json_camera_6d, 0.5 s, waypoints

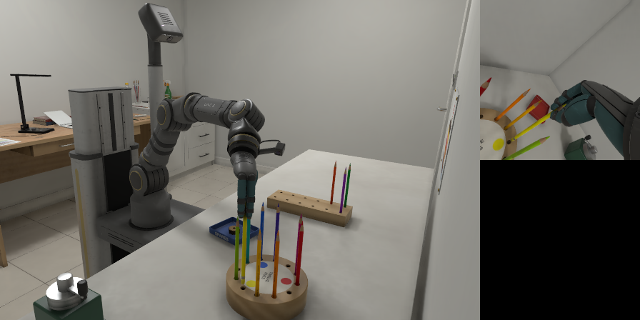R 10 96 630, -6 100 -1, -6 -1 -100, 0, tips 12 34 104, 20 46 105, 5 45 105. Base. Camera 1252, 3 -96 -28
{"arm": {"position": [0.010, 0.096, 0.630], "rotation": [0.997, 0.056, -0.059, -0.059, -0.009, -0.998], "gripper": 0.000, "thumb": [0.012, 0.034, 0.104], "index": [0.020, 0.046, 0.105], "middle": [0.005, 0.045, 0.105]}, "base": [0.000, 0.000, 0.000]}

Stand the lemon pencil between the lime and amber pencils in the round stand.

{"arm": {"position": [0.010, 0.100, 0.632], "rotation": [0.997, 0.055, -0.059, -0.058, -0.011, -0.998], "gripper": 0.000, "thumb": [0.013, 0.038, 0.103], "index": [0.019, 0.044, 0.105], "middle": [0.005, 0.043, 0.104]}, "base": [0.000, 0.000, 0.000]}
